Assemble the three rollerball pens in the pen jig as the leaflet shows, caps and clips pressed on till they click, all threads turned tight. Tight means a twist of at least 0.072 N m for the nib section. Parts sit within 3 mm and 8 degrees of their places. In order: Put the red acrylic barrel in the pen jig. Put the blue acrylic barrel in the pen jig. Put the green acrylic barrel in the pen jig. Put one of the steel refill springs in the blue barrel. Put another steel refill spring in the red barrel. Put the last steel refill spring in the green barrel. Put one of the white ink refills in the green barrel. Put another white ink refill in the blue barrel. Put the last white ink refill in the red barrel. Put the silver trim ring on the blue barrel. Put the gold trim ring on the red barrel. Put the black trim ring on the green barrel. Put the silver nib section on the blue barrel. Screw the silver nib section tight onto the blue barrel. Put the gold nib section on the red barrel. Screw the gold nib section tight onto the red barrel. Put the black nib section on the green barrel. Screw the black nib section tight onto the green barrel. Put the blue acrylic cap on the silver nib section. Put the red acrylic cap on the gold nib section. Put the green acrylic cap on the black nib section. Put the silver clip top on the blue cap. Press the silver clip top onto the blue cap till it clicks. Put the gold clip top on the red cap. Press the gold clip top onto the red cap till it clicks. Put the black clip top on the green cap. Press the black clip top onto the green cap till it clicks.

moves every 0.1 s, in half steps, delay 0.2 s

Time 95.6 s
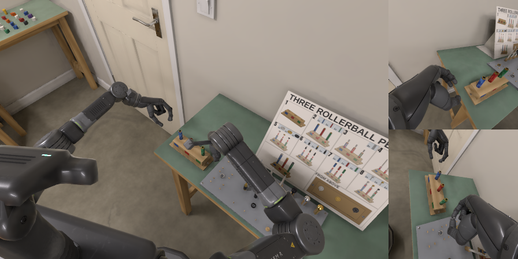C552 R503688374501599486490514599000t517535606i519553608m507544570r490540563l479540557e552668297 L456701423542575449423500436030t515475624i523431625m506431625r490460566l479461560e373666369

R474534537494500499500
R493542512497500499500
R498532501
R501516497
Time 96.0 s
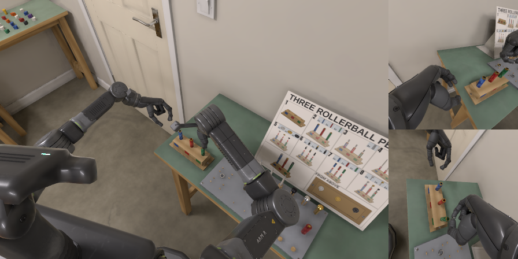C552 R495691386502598480490520597000t517535606i519553608m507544570r490540563l479540557e541667313 L456701423543574449423500436030t515475624i523431625m506431625r490460566l479461560e372666369

hold
hold
hold
hold
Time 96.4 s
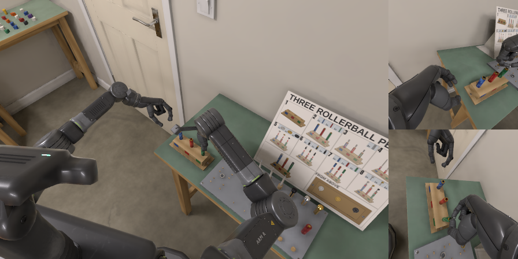C552 R495695386502598480490520597000t517535606i519553608m507544570r490540563l479540557e541669312 L456701423543575449423500436030t515475624i523431625m506431625r490460566l479461560e372666369

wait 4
R501498497
hold
hold
R502498499
hold
hold
R499502498
R499504498501502502500
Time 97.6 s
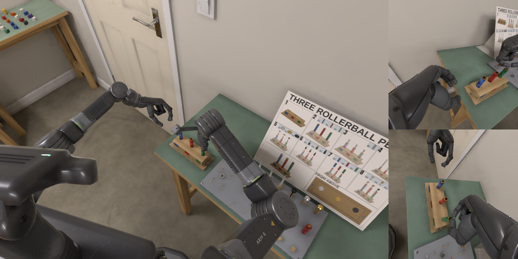C552 R495695386502598480490520597000t517535606i519553608m507544570r490540563l479540557e541669312 L456701423543575449423500436030t515475624i523431625m506431625r490460566l479461560e372666369

R499506498
hold
R500500500
R501500502
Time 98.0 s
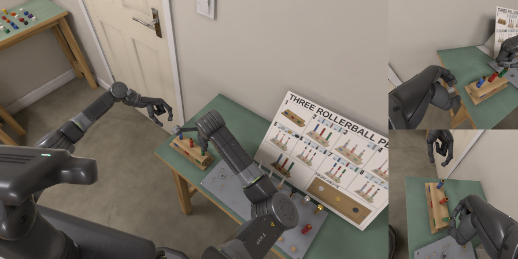C552 R495696386501598480491520598000t517535606i519553608m507544570r490540563l479540557e541670312 L456701423543575449423500436030t515475624i523431625m506431625r490460566l479461560e372666369

R499498503504500499500
R497498499513500501500
R499498496526500502500
R502500492534500503500
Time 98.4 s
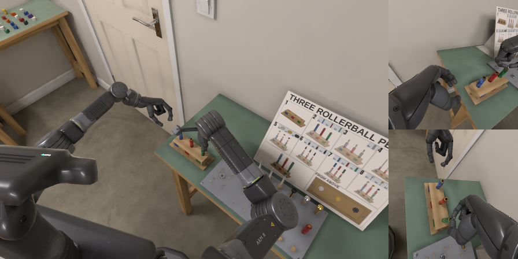C552 R495696386501598482491518598000t517535606i519553608m507544570r490540563l479540557e541670312 L456701423543575449423500436030t515475624i523431625m506431625r490460566l479461560e372666369

R503498491537500504500
R499500491534500503500
R500502493523500501500
R499502496513500501500
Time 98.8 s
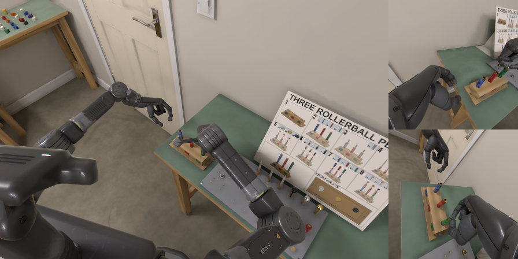C552 R495696386499600503490497599000t517535606i519553608m507544570r490540563l479540557e545674304 L456701423543575449423500436030t515475624i523431625m506431625r490460566l479461560e372666369

hold
hold
hold
R499498498500502500500t500501500
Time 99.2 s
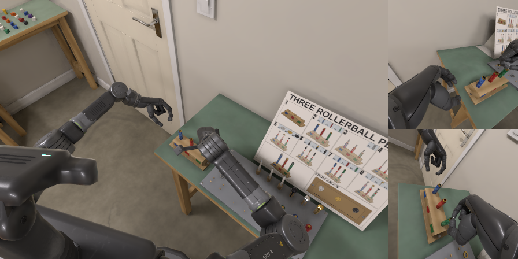C552 R495697386499599511490489599000t517535606i519553608m507544570r490540563l479540557e546677299 L456701423543575449423500436030t515475624i523431625m506431625r490460566l479461560e373666369

R499498498500504500500i500499500
R499498498500506500500t500499500i500501500
R499496498500508500500t500498500i500502500
R499484498t500497500i500502500
R503466498t500497500i500503500
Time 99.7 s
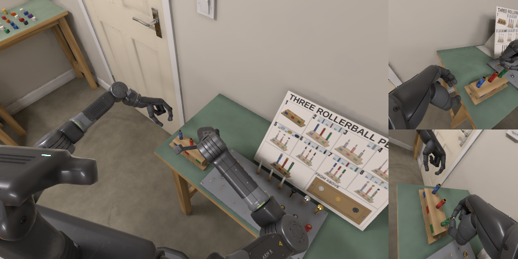C552 R495697386499599511493489599000t517534606i519554609m507544570r490540563l479540557e546677299 L456701423543575449423500436030t515475624i523431625m506431625r490460566l479461560e372666369

R520446491t500495500i499508499m500500501r500500501l500500501e521470505
R544438482500498500500t500497500m500500502r500500502l500500502
R573450472t500500501
R594470464498496501500t500502500m500500502r500500502
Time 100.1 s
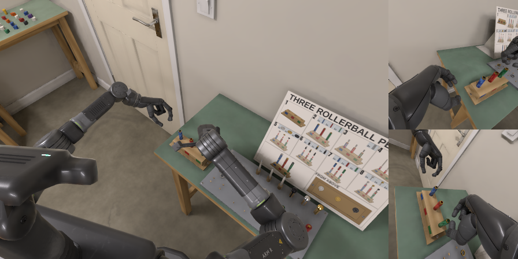C552 R496692386499599511495489599005t517531606i519558608m507544570r490540563l479540557e547675300 L456701423543574449423500436030t515475624i523431625m506431625r490460566l479461560e372666369

R607488458m500500502
R607490458499496498500
R607490458l500500501
R608490460499498498500
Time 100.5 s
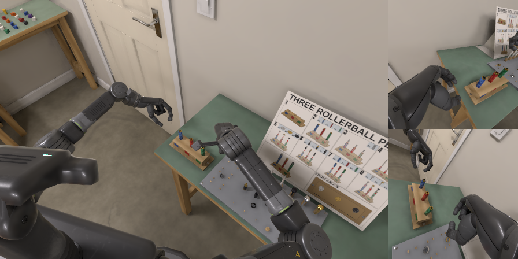C552 R513685380498599511493489599007t517531606i518563608m507544573r490540565l478539559e556669289 L456701423543575449423500436030t515475624i523431625m506431625r490460566l479461560e372666369

R608492460498498501500
R602496461
R582520468500498500500
R557546478499498498500
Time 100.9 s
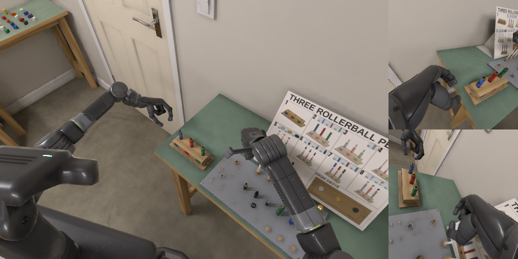C552 R534684372499599510491490599007t517531606i518563608m507544574r490540566l478539560e564662273 L456701423543575449423500436030t515475624i523431625m506431625r490460566l479461560e372666369

R528560488499498498500
R511558495
R499550498
R496544498
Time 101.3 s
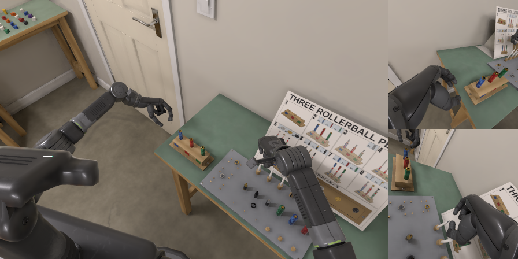C552 R547691368499600510490490599007t517531606i518563608m507544574r490540566l478539560e566659264 L456701423542575449423500436030t515475624i523431625m506431625r490460566l479461560e372666369

R496536498
R496528498
R499514498
hold
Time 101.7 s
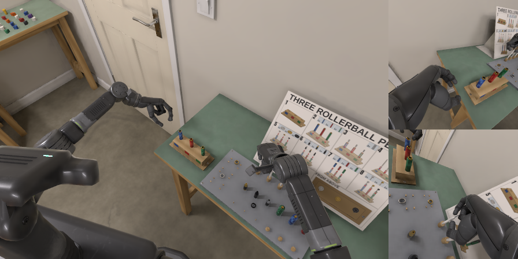C552 R547700367499600510490490599007t517531606i518563608m507544574r490540566l478539560e565661262 L456701423542575449423500436030t515475624i523431625m506431625r490460566l479461560e372666369

hold
R497496499
hold
hold
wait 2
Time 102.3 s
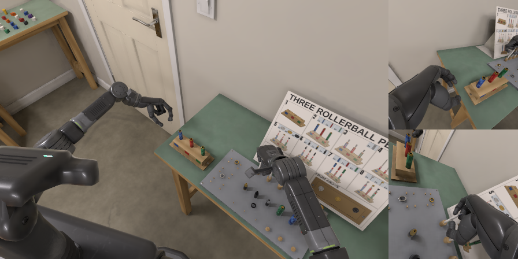C552 R547702368499600510490490599007t517531606i518563608m507544574r490540566l478539560e565662262 L456701423542575449423500436030t515475624i523431625m506431625r490460566l479461560e372666369

R497496499
hold
hold
R497498499
hold
hold
Rt500505500i500495500
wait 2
Ri500495500
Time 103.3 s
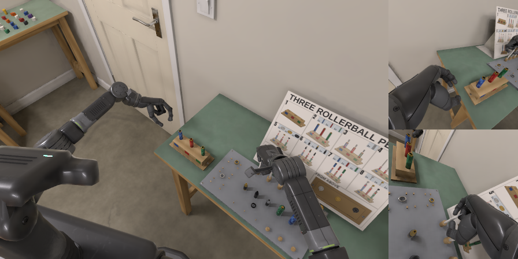C552 R547702368499600510490490599004t517533606i518561608m507544574r490540566l478539560e565662262 L456701423542575449423500436030t515475624i523431625m506431625r490460566l479461560e372666369

Rt500501500i501495500
Rt500501500i501495500
Rt500500501
Rt500500499i500499499r500500499l501500499
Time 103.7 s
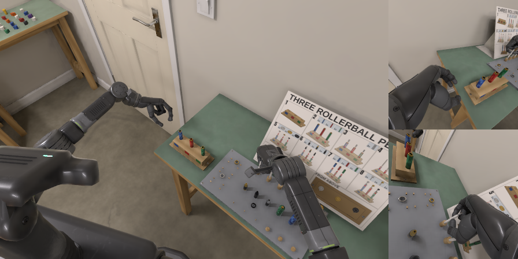C552 R547702368499600510490490599000t517536606i519555608m507544574r490540566l478539560e565662262 L456701423542575449423500436030t515475624i523431625m506431625r490460566l479461560e372666369

Rm500500497r500500497l501500498
Rt500503498i500497498
Ri500497499m500500497r500500497l500500497
Rt501503499m500500497
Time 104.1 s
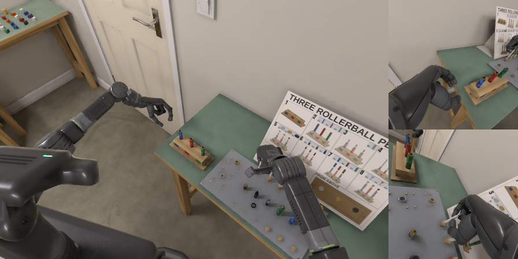C552 R547702368499600510490490599000t517535606i519555608m507544572r490540564l479540558e565662262 L456701423542575449423500436030t515475624i523431625m506431625r490460566l479461560e372666369

Rr499501498l500500498
hold
hold
R497484499
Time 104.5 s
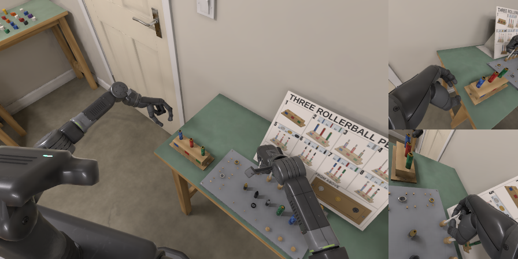C552 R547702368499600510490490599000t518536606i519554608m507544569r490541561l479540556e565662262 L456701423542575449423500436030t515475624i523431625m506431625r490460566l479461560e372666369

R497470499
R497458499
R499456498
R499452498
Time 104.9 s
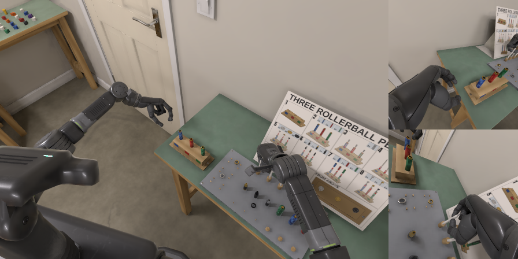C552 R546699368499599510490490599000t518536606i519554608m507544569r490541561l479540556e565661263 L456701423542575449423500436030t515475624i523431625m506431625r490460566l479461560e372666369

R494448502
R475440513496500501500e501492533
R454440524493500500500
R428450540492500498500
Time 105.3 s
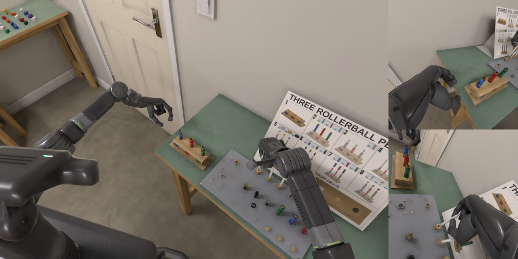C552 R546690368499600510490490599000t518536606i519554608m507544569r490541561l479540556e566659264 L456701423542575449423500436030t515475624i523431625m506431625r490460566l479461560e372666369

R409468551492500498500
R397478558492498498500
R397480558490500500500
R396480557490500500500
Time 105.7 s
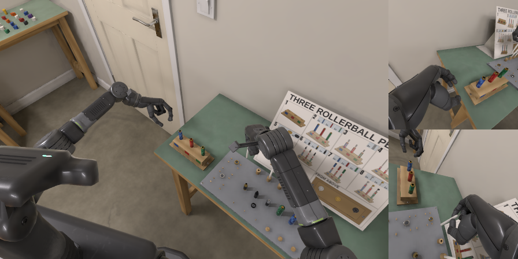C552 R532682376499600504490496599000t518536606i519554608m507544569r490541561l479540556e563661278 L456701423542575449423500436030t515475624i523431625m506431625r490460566l479461560e373666369

R398478556492500498500
R396480557492500498500
R400480556492500498500
R399482557492500498500
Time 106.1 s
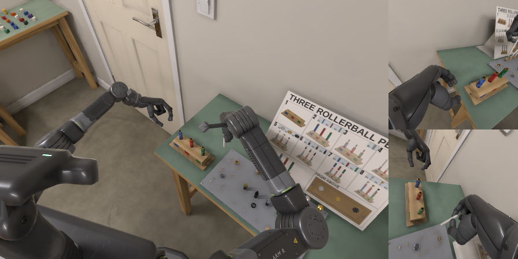C552 R513679387500600498490502599000t518536606i519554608m507544569r490541561l479540556e554663300 L456701423542575449423500436030t515475624i523431625m506431625r490460566l479461560e372666369

R400480556492500498500
R399480557492500498500
R400482556492500498500
R404490554492500498500e415464568
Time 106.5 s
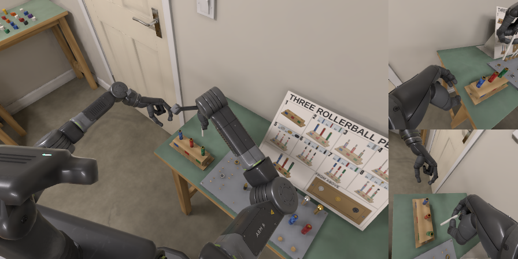C552 R493676398501600491490509599000t518536606i519554608m507544569r490541561l479540556e540660319 L456701423543575449423500436030t515475624i523431625m506431625r490460566l479461560e372666369

R410500549492500498500
R438520533494500499500
R464538518497500499500
R491540504
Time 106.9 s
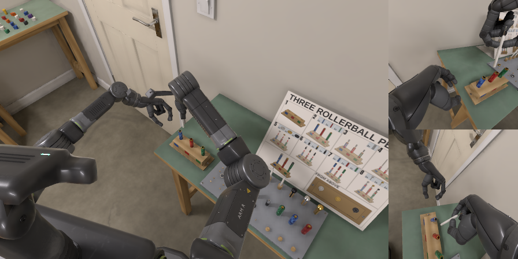C552 R475675408502599485490515598000t518536606i519554608m507544569r490541561l479540556e523653332 L456701423543575449423500436030t515475624i523431625m506431625r490460566l479461560e372666369

R499530498
R502514496501500502500
hold
hold
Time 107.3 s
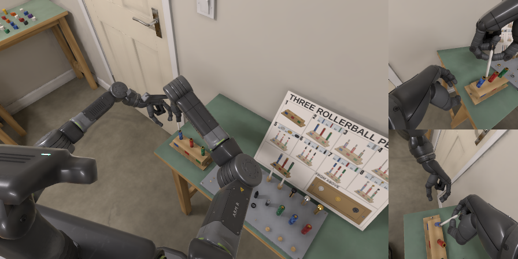C552 R472682409502599484490516598000t518536606i519554608m507544569r490541561l479540556e519656334 L456701423543574449423500436030t515475624i523431625m506431625r490460566l479461560e372666369

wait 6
R503498498
hold
hold
hold
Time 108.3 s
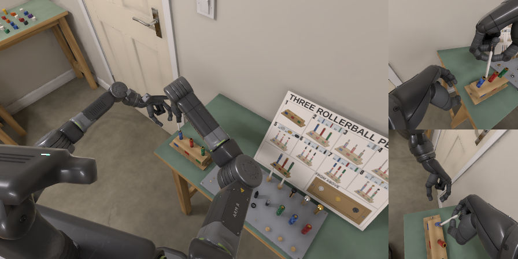C552 R473682409502599484490516598000t518536606i519554608m507544569r490541561l479540556e519656334 L456701423543574449423500436030t515475624i523431625m506431625r490460566l479461560e372666369

R503500498502500499500
R505504497506500498500
R505504497
hold
R502500499
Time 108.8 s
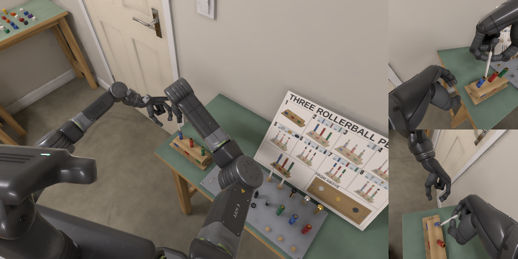C552 R473683410503599486490514599000t518536606i519554608m507544569r490541561l479540556e520657333 L456701423543574449423500436030t515475624i523431625m506431625r490460566l479461560e372666369

hold
R502500499
R502498499
R500498500504500499500
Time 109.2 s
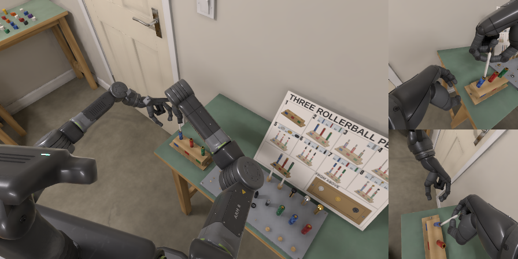C552 R473683410503599486490514599000t518536606i519554608m507544569r490541561l479540556e520658333 L456701423543574449423500436030t515475624i523431625m506431625r490460566l479461560e372666369

R498498497510500500500
R500498490518500502500
R505498482526500502500
R504498478528500502500t500502500
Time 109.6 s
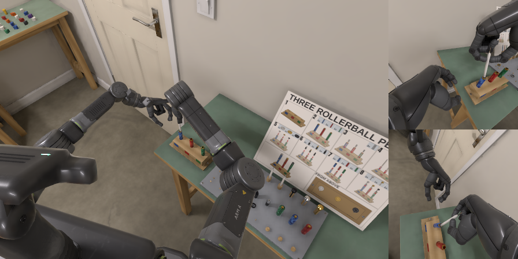C552 R473683410503600490490510599000t518536606i519554608m507544569r490541561l479540556e521658332 L456701423543574449423500436030t515475624i523431625m506431625r490460566l479461560e372666369

R502500479527500504500
R500504483519500504500
R501506487514500503500
R502506492
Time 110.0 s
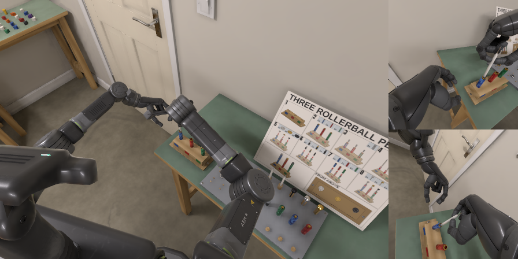C552 R474683407501600508490492599000t518536606i519554608m507544569r490541561l479540556e527664326 L456701423543575449423500436030t515475624i523431625m506431625r490460566l479461560e372666369

R502506496
Rt500502499
Ri500498499l500501499
hold
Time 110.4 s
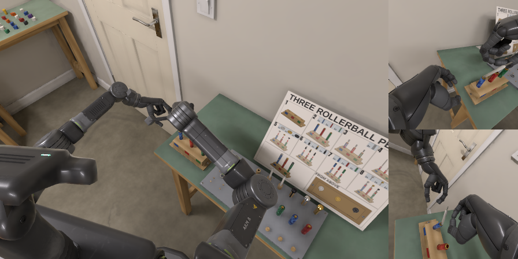C552 R474684406500599512490488599000t518538606i519552607m507544569r490541561l479540556e529667324 L456701423543574449423500436030t515475624i523431625m506431625r490460566l479461560e373666369

Rt500501500
Ri500499500
hold
hold
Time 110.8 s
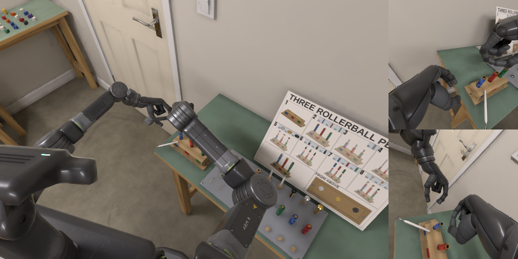C552 R474684406500599512490488599000t518538606i519551607m507544568r490541561l478541555e529667324 L456701423543575449423500436030t515475624i523431625m506431625r490460566l479461560e372666369

Rt500501499i500498499
hold
hold
R491506494500504500500
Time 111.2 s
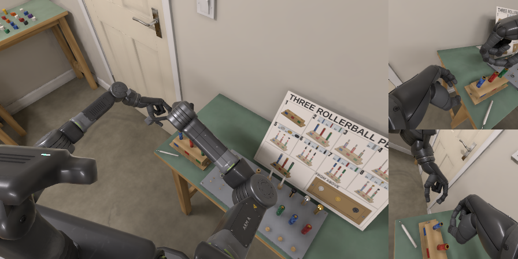C552 R474684406500599512490488599000t518538606i519551607m507544568r490541561l478541555e529667324 L456701423543575449423500436030t515475624i523431625m506431625r490460566l479461560e372666369

R479518488497510499500t500499500i500502500m500500501r500500501l501499501
R463536477496520501500t500495502i499508501m500500502r500500502l501499503
R450550469491528501500t500492502i499512501r500499505l501499504
R436562464489534502500t500493502i499510501m499500502l500499504e444532514
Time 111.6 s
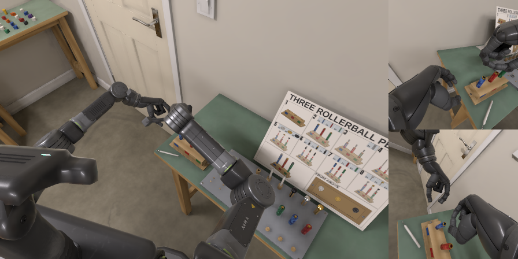C552 R471687405500599511494489599000t518538605i519552607m507544569r490541561l479540555e528668324 L456701423543575449423500436030t515475624i523431625m506431625r490460566l479461560e372666369

R434566463489536502500t500496500i499506500m499500502r500500502l500500502
R437572465491536501500m500500504r500500501l500500501
R448574470491532501500m500500502
R464568479491526501500m500500502
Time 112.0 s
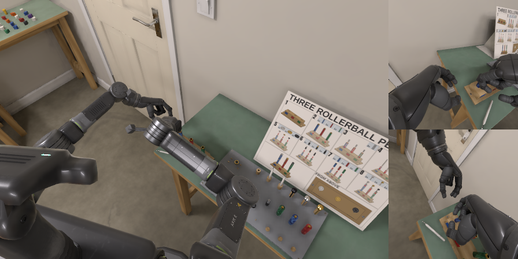C552 R460699399500600505516495599008t518530607i518563608m506544572r490540566l478539559e518674326 L456701423543574449423500436030t515475624i523431625m506431625r490460566l479461560e372666369

R483558490494518502500
R497542495
R502528496
R501514497
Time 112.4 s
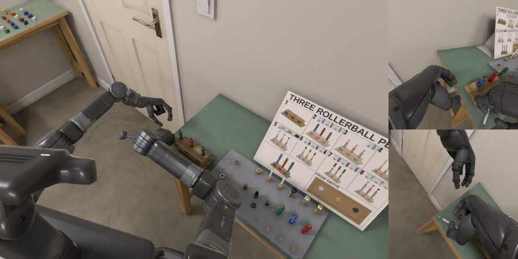C552 R453712395500600500532500595008t518530607i518564608m506543574r490540566l478539560e508680325 L455701423543574449423500436030t515475624i523431625m506431625r490460566l479461560e372666369

hold
hold
hold
hold
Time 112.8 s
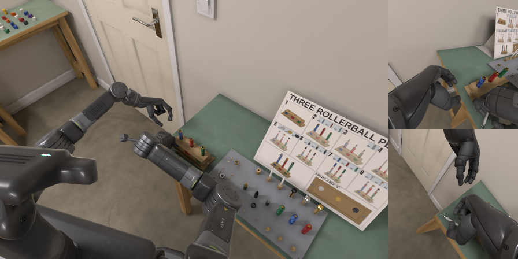C552 R453715395500600500532500595008t518530607i518564608m506543574r490540566l478539560e508682324 L456701423543574449423500436030t515475624i523431625m506431625r490460566l479461560e372666369

R502504499
R502512499
R502518499
R502518499
R502516499
R501512497
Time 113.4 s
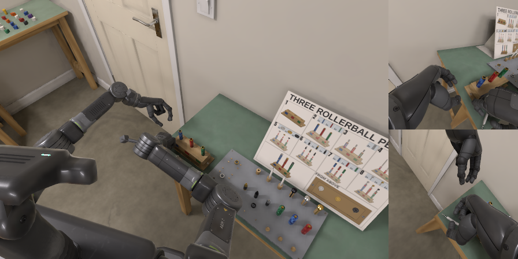C552 R453717395500600500532500595008t518530607i518564608m506543574r490540566l478539560e508683324 L456701423543574449423500436030t515475624i523431625m506431625r490460566l479461560e372666369

R501504497502502499500
Re502494503
hold
hold
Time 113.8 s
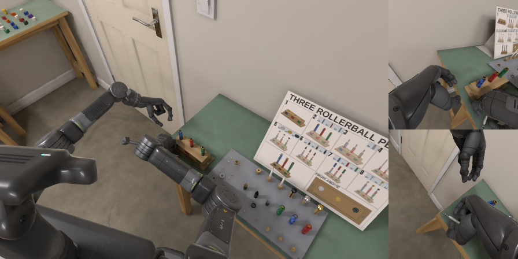C552 R453719395500600500532500595008t518530607i518564607m506543574r490540566l478539560e507684323 L456701423543574449423500436030t515475624i523431625m506431625r490460566l479461560e372666369

hold
Rt500505500i500495501
hold
hold
Ri501495500
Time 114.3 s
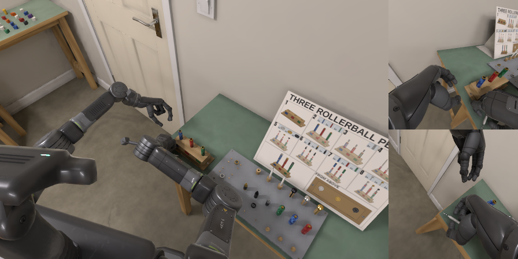C552 R453719395500600500533500594007t518531607i518563608m506543574r490540566l478539560e508683323 L456701423543574449423500436030t515475624i523431625m506431625r490460566l479461560e372666369

Rt500501500i501495500
Rt500501500i501495500
Rt500502500i500495500
Rt500503500i500495500
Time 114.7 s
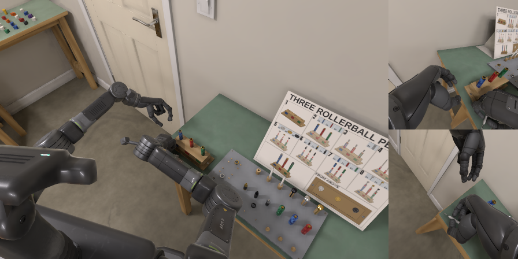C552 R453719395500600500533499594000t518536607i519557608m506543574r490540566l478539560e508683323 L456701423543574449423500436030t515475624i523431625m506431625r490460566l479461560e372666369

Rt500499500i500499500
Rt500501498i500498498m500500499r500500499l500500499
Rt501503497i501497497m500500497r500500497l501500497
hold
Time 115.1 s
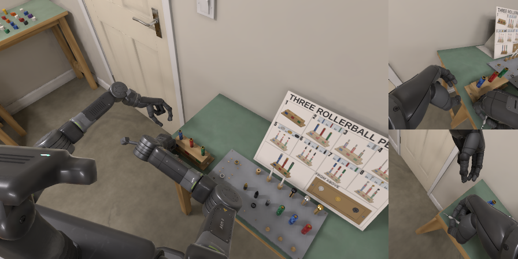C552 R453719395500600501533499594000t517536607i519554608m506543574r490540566l478539560e508683323 L456701423543574449423500436030t515475624i523431625m506431625r490460566l479461560e372666369

Rt500504499m500500497r500500497
Ri500497499m500500497r500500497l501500497
Rm500500497
Rm500500497r500500497
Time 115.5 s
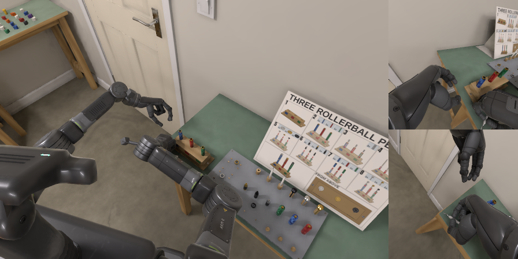C552 R453719395500600500533500594000t518537606i519553607m506544571r490540563l479539557e508683323 L456701423543574449423500436030t515475624i523431625m506431625r490460566l479461560e372666369

R502496499m500500497r500501497l500501498
R502488499
R502480499i501496498m500501497
R501474497r500501499l500501499
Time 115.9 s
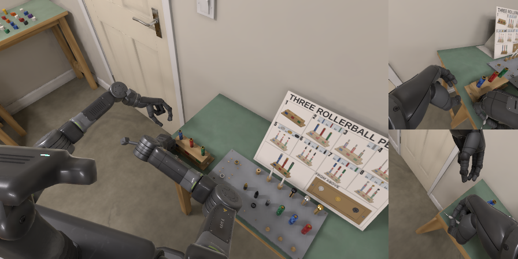C552 R453719395500600500533500595000t518537606i519554608m506544567r490540560l479539554e508683323 L456701423543574449423500436030t515475624i523431625m506431625r490460566l479461560e372666369

R501476497
R501476497
R502480499
hold
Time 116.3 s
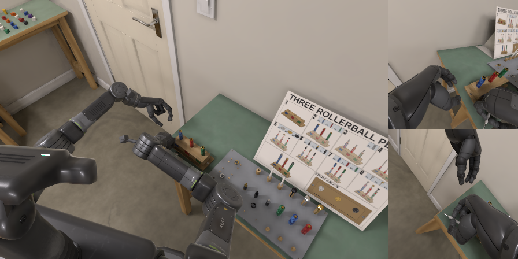C552 R453716395500600500533500594000t517537606i519554608m506545564r490541558l479541553e508682324 L456701423543574449423500436030t515475624i523431625m506431625r490460566l479461560e372666369

hold
R501498497
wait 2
R501484497
R501470497
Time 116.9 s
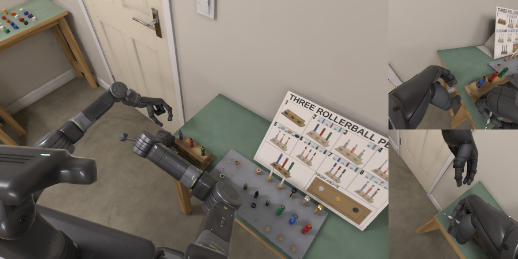C552 R453713395500600500533500594000t517537606i519554608m506545564r490541558l479541552e508681325 L456701423543574449423500436030t515475624i523431625m506431625r490460566l479461560e372666369

R502458499501500502500
R503458498502504506500
R509452496505510514500
R515450494507516522500
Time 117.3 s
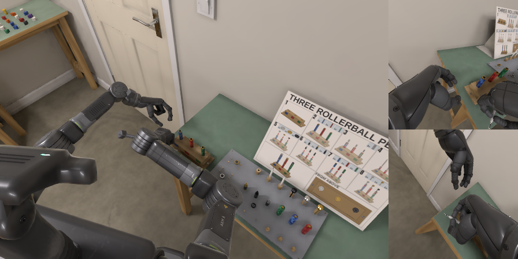C552 R453708395500600501533499594000t517537606i519554608m506545564r490541558l479541552e508680326 L456701423543574449423500436030t515475624i523431625m506431625r490460566l479461560e372666369

R524452493511520526500
R532456493513522530500e533512477
R538462491516524530500e538518471
R542466491516524530500
